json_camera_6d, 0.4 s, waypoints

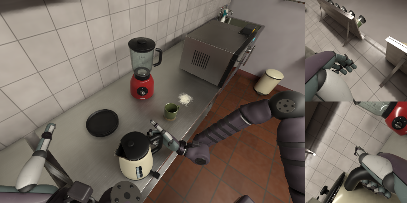R -30 176 608, -91 14 -38, -36 -71 60, 0, tips 59 114 87, 21 44 82, 5 44 78, -11 42 75, -28 43 77. L -272 69 274, -50 -71 50, 81 -18 56, 114, tips 15 24 137, 21 -109 141, 4 -109 141, -13 -110 136, -28 -111 118. Camera 733, 5 -67 -74
{"right": {"position": [-0.030, 0.176, 0.608], "rotation": [0.189, -0.685, -0.703, -0.363, -0.715, 0.598], "gripper": 0.000, "thumb": [0.059, 0.114, 0.087], "index": [0.021, 0.044, 0.082], "middle": [0.005, 0.044, 0.078], "ring": [-0.011, 0.042, 0.075], "little": [-0.028, 0.043, 0.077]}, "left": {"position": [-0.272, 0.069, 0.274], "rotation": [0.309, -0.678, -0.667, 0.812, -0.177, 0.556], "gripper": 0.114, "thumb": [0.015, 0.024, 0.137], "index": [0.021, -0.109, 0.141], "middle": [0.004, -0.109, 0.141], "ring": [-0.013, -0.110, 0.136], "little": [-0.028, -0.111, 0.118]}}

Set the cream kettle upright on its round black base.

{"right": {"position": [-0.038, 0.130, 0.578], "rotation": [0.271, -0.678, -0.684, -0.334, -0.732, 0.594], "gripper": 0.000, "thumb": [0.059, 0.114, 0.087], "index": [0.022, 0.043, 0.080], "middle": [0.005, 0.044, 0.076], "ring": [-0.012, 0.042, 0.074], "little": [-0.028, 0.043, 0.076]}, "left": {"position": [-0.271, 0.069, 0.274], "rotation": [0.310, -0.677, -0.668, 0.812, -0.177, 0.557], "gripper": 0.114, "thumb": [0.015, 0.024, 0.137], "index": [0.021, -0.109, 0.141], "middle": [0.004, -0.109, 0.141], "ring": [-0.013, -0.110, 0.136], "little": [-0.028, -0.111, 0.118]}}
